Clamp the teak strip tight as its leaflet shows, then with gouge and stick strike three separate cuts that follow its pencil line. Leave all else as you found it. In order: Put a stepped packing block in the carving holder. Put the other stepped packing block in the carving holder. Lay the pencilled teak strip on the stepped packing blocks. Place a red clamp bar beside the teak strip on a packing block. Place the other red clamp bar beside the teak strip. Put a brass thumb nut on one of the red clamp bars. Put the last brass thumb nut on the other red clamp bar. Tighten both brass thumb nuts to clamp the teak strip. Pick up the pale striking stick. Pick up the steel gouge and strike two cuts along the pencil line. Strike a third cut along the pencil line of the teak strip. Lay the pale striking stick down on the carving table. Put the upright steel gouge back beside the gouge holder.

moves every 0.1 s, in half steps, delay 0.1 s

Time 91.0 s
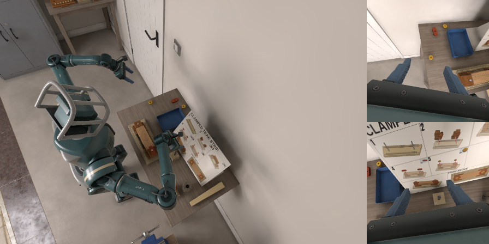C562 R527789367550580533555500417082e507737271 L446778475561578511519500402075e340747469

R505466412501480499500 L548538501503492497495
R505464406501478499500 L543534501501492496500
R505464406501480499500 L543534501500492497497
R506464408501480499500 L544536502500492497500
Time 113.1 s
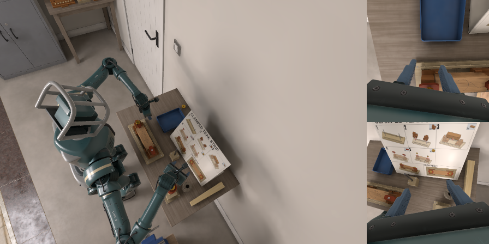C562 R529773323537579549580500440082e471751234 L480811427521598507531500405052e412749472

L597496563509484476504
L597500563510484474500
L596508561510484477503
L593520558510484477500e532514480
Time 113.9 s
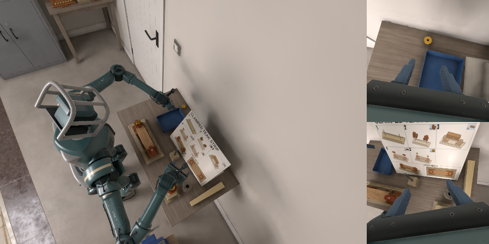C562 R529773323537579549580500440082e471751234 L519820454547583530554500416057e426758463

L568566544515486478500
L557560536512488481500
L544548527509490484500
L528534517507492490500
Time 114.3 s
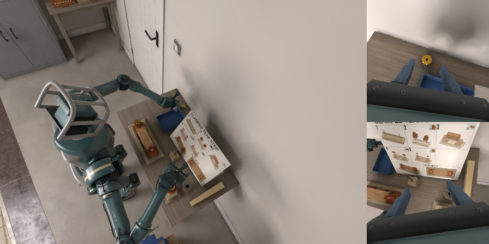C562 R529773323537579549580500440082e471751234 L532833462554573542562500421057e433768453

L516520509
L506510503503498497500
L500504500501500499500
hold
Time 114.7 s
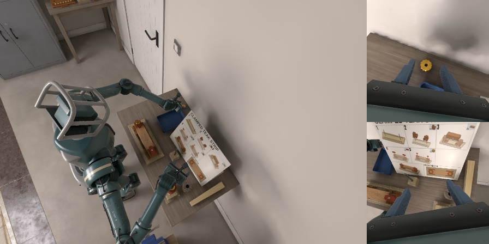C562 R529773323537579549580500440082e471751234 L534836464554571545564500423057e435770450

L500500500
L501504501
L505512507
L507524510
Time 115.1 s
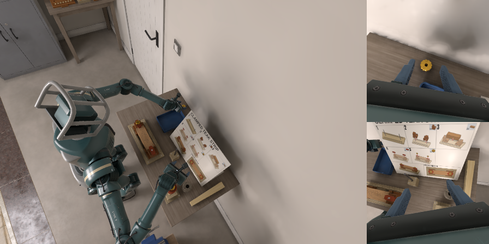C562 R529773323537579549580500440082e471751234 L534837465554571545564500423057e435771450

L512530514
L512528514
L509520508
L504510504
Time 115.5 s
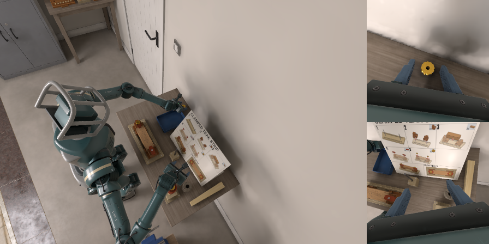C562 R529773323537579549580500440082e471751234 L536843467554571545563500423057e438774445

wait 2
L500500500500500500460
L499500501500500500460
L500500500500500500460
hold
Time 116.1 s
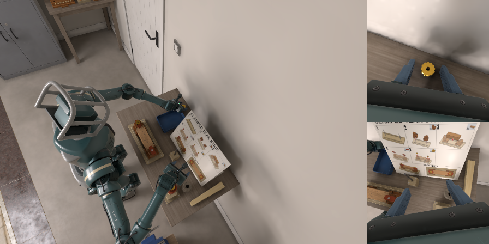C562 R529773323537579549580500440082e471751234 L537843467555571545563500423057e438774444

hold
hold
L500500500500500500460
L500500500500500500460
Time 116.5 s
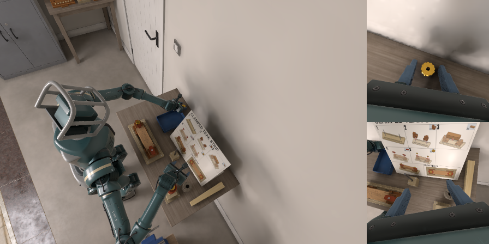C562 R529773323537579549580500440082e471751234 L537843467555571545563500423039e438774444

L500500500500500500465
hold
hold
hold
L500494500
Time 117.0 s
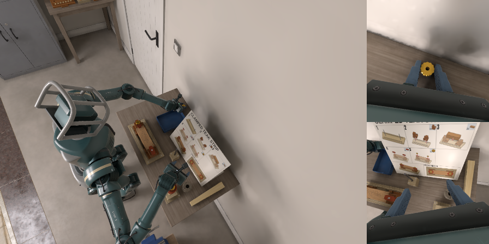C562 R529773323537579549580500440082e471751234 L537843467555571545563500423031e438774444

L499484499
L495470493500504500500
L492460482500510500500
L487450467500516500500
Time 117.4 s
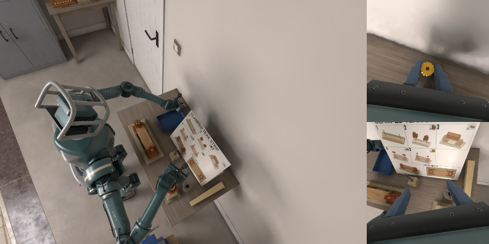C562 R529773323537579549580500440082e471751234 L536837465556571543561500421031e435771449

L482444451500524500500e472458548
L475438439500530500500
L469438428499534501500
L467440421499538501500
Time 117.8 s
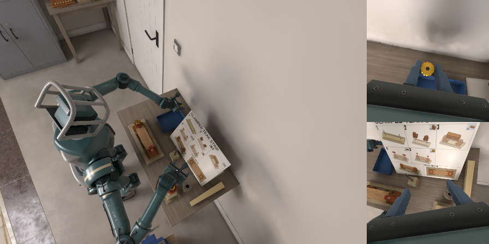C562 R529773323537579549580500440082e471751234 L531824452564571530543500409031e428762460

L467444418500538500500
L465450414500538500500
L462458411499538501500e480468519
L461466407499540501500e484472515
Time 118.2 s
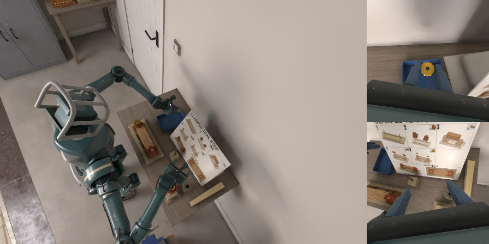C562 R529773323537579549580500440082e471751234 L523813434570571511515500401031e423755465

L459474403500540500500e489480509
Re500506500 L458484401500538500500e497482503
L456490400500538500500
L453498400500538503500
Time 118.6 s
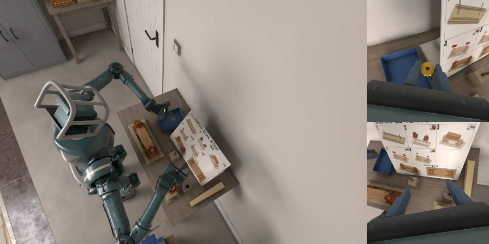C562 R529773323537579549580500440082e471752234 L514809413570571491486500401031e421752466

L455500401499538501500
L455506404500538500500e514496491
L452508401500540500500
L454510403500538500500
